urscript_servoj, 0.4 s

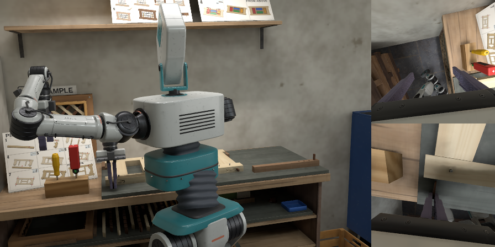R joints 71 -8 -81 68 -101 92 100, 394 128 40, -17 8 -98, -43 -90 0, 7. L joints 150 81 -119 110 -70 115 -87, 330 419 306, 0 0 -100, 88 -47 0, 128. Torso joints 333. Base. Camera -1072 835 620, 78 -60 -19, -62 -79 -4
servoj([1.2453, -0.1466, -1.4158, 1.1868, -1.7595, 1.5971, 1.7479]) # right
rq_move(242) # right
servoj([2.6260, 1.4116, -2.0829, 1.9268, -1.2253, 2.0087, -1.5119]) # left
rq_move(0) # left
set_torso([0.333])
set_base([0.000, 0.000, 0.0000])

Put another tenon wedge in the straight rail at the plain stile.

servoj([1.2517, -0.1397, -1.4242, 1.1795, -1.7708, 1.5924, 1.7355]) # right
rq_move(255) # right
set_base([0.000, 0.000, -0.0003])
